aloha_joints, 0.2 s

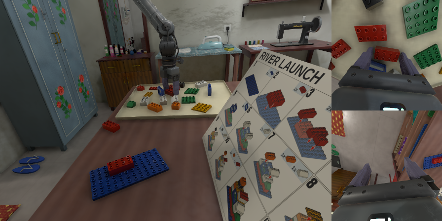R joints -22 4 -15 119 -15 -97 31, 280 -146 213, 0 0 -100, 0 100 0, 94. L joints -52 20 22 84 -35 -31 -55, -10 477 25, -1 0 -100, 97 26 -1, 75. Torso joints 661. Base. Camera 809 172 351, -85 28 -45, 35 93 -9
[-0.900, 0.343, 0.390, 1.465, -0.614, -0.544, -0.952, 0.80, -0.389, 0.075, -0.266, 2.085, -0.270, -1.695, 0.543, 1.00, 0.661, 0.000, 0.000, 0.000]

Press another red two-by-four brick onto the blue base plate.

[-0.901, 0.343, 0.391, 1.466, -0.614, -0.544, -0.951, 0.54, -0.389, 0.075, -0.266, 2.085, -0.270, -1.695, 0.543, 1.00, 0.661, 0.000, 0.000, 0.000]
